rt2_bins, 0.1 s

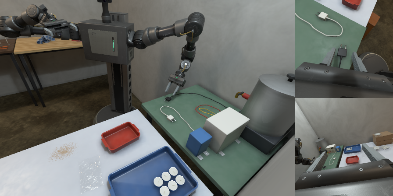R 440 -43 429, 52 85 -7, 84 -53 -10, 110. L 251 529 55, 62 -32 -72, -45 -89 0, 52. Base. Camera 1118 541 604, -80 -16 -58, -23 97 5

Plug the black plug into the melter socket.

0 128 128 128 128 128 128 0 130 127 122 128 128 126 135 128 128 128
